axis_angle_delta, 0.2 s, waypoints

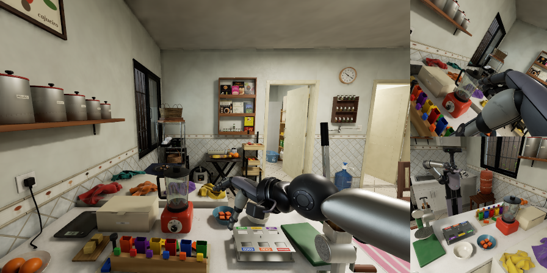R 514 22 408, 22 55 -81, 80 37 47, 81, tips 13 -10 103, 18 89 104, 3 90 105, -11 90 102. Base. Head 8 8. Camera 142 12 628, 98 14 -14, 15 -99 0

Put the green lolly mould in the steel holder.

position: -1.1 -4.9 -8.1; rotation: -0.61 0.68 -0.41 19.7; thumb: 0.0 0.0 0.0; index: 0.0 0.0 0.0; ring: 0.0 0.0 0.0
